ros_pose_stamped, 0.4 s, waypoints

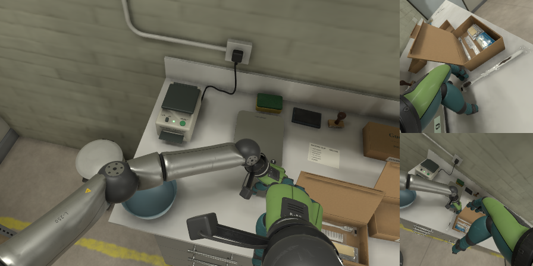R 504 0 405, 0 0 -100, 89 46 0, 96, tips 15 -12 123, 21 106 124, 4 106 125, -13 107 122, -28 104 102. L 726 68 18, -1 0 -100, -56 83 0, 73, tips 15 -3 125, 24 -90 126, 6 -91 125, -10 -40 66, -22 -39 59. Camera 323 -18 880, 39 39 -84, 74 -68 3
right_pose: {position: {x: 0.5045, y: -0.0001, z: 0.4050}, orientation: {x: -0.521, y: -0.853, z: 0.000, w: 0.000}}
right_gripper: {position: 0.0960}
right_thumb: {thumb_x: 0.0149, thumb_y: -0.0120, thumb_z: 0.1231}
right_index: {index_x: 0.0211, index_y: 0.1056, index_z: 0.1242}
right_middle: {middle_x: 0.0039, middle_y: 0.1063, middle_z: 0.1253}
right_ring: {ring_x: -0.0126, ring_y: 0.1067, ring_z: 0.1216}
right_little: {little_x: -0.0282, little_y: 0.1043, little_z: 0.1022}
left_pose: {position: {x: 0.7263, y: 0.0678, z: 0.0177}, orientation: {x: 0.293, y: -0.956, z: 0.001, w: 0.005}}
left_gripper: {position: 0.0728}
left_thumb: {thumb_x: 0.0150, thumb_y: -0.0027, thumb_z: 0.1248}
left_index: {index_x: 0.0237, index_y: -0.0903, index_z: 0.1256}
left_middle: {middle_x: 0.0064, middle_y: -0.0909, middle_z: 0.1253}
left_ring: {ring_x: -0.0099, ring_y: -0.0400, ring_z: 0.0658}
left_little: {little_x: -0.0217, little_y: -0.0391, little_z: 0.0593}

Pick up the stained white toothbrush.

right_pose: {position: {x: 0.5045, y: -0.0003, z: 0.4049}, orientation: {x: -0.521, y: -0.853, z: 0.000, w: 0.000}}
left_pose: {position: {x: 0.7263, y: 0.0678, z: 0.0137}, orientation: {x: 0.291, y: -0.957, z: 0.002, w: 0.004}}
left_gripper: {position: 0.0724}
left_thumb: {thumb_x: 0.0152, thumb_y: -0.0028, thumb_z: 0.1249}
left_index: {index_x: 0.0237, index_y: -0.0904, index_z: 0.1256}
left_middle: {middle_x: 0.0071, middle_y: -0.0907, middle_z: 0.1253}
left_ring: {ring_x: -0.0099, ring_y: -0.0401, ring_z: 0.0657}
left_little: {little_x: -0.0216, little_y: -0.0391, little_z: 0.0592}
